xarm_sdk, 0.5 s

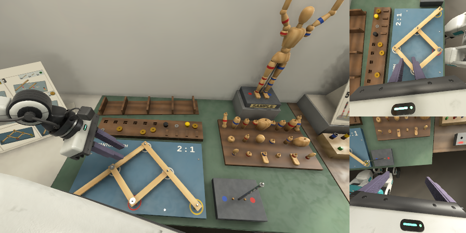R 280 -342 300, 0 0 -100, 0 -100 0, 128. L 311 265 112, 18 -40 -90, -91 -41 0, 28. Base. Head 16 50. Camera 144 21 565, 62 18 -76, 28 -96 0
right.set_servo_cartesian([279.8, -342.2, 299.9, 180.0, 0.0, 0.0])
right.set_gripper_position(850)
left.set_servo_cartesian([311.4, 265.1, 111.7, 180.0, -25.9, -65.9])
left.set_gripper_position(189)
base.move(0.0, 0.0, 0.0)
head.move(16.1, 49.8)

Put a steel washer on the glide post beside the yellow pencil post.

right.set_servo_cartesian([280.1, -342.0, 299.6, 180.0, 0.0, 0.0])
left.set_servo_cartesian([412.6, 199.4, 122.2, 180.1, -25.9, -53.3])
base.move(-0.1, 0.0, 0.0)
